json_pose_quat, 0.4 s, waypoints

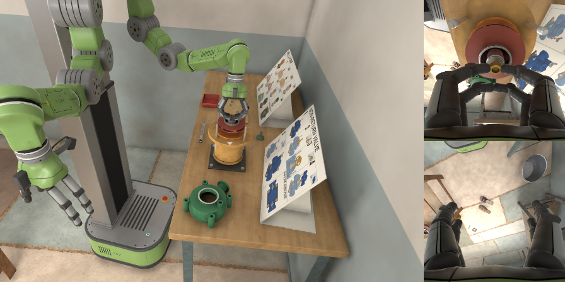R 203 -590 304, 0 0 -100, 99 -17 0, 126, tips 18 -74 147, 18 74 147, -18 74 147, -18 -74 147. L 513 -6 220, 5 -23 -97, 98 19 0, 14, tips 18 16 130, 18 -14 130, -18 -7 127, -18 6 127. Base. Camera 619 -922 836, -15 77 -62, 97 23 5
{"right": {"position": [0.203, -0.590, 0.304], "rotation": [0.002, -0.765, -0.644, 0.000], "gripper": 0.126, "thumb": [0.018, -0.074, 0.147], "index": [0.018, 0.074, 0.147], "middle": [-0.018, 0.074, 0.147], "ring": [-0.018, -0.074, 0.147]}, "left": {"position": [0.513, -0.006, 0.220], "rotation": [0.094, 0.633, 0.765, -0.075], "gripper": 0.014, "thumb": [0.018, 0.016, 0.130], "index": [0.018, -0.014, 0.130], "middle": [-0.018, -0.007, 0.127], "ring": [-0.018, 0.006, 0.127]}, "base": [0.000, 0.000, 0.000]}

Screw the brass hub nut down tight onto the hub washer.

{"left": {"position": [0.497, 0.001, 0.219], "rotation": [0.049, 0.912, 0.393, -0.109], "gripper": 0.000, "thumb": [0.019, 0.009, 0.127], "index": [0.017, -0.004, 0.125], "middle": [-0.018, -0.004, 0.126], "ring": [-0.018, 0.003, 0.126]}}
